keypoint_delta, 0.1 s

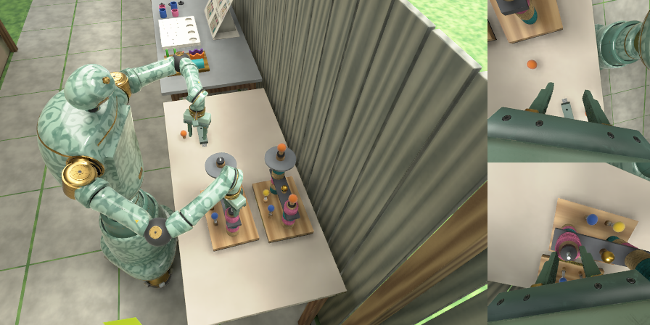R -45 1102 639, 0 100 1, -68 -1 73, 40. L -207 1081 1009, -9 99 -12, -97 -6 22, 56. Base. Camera 1309, 0 79 62, 100 0 0

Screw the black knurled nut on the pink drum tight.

R499500500495499524507500477 L500500500 B500500500
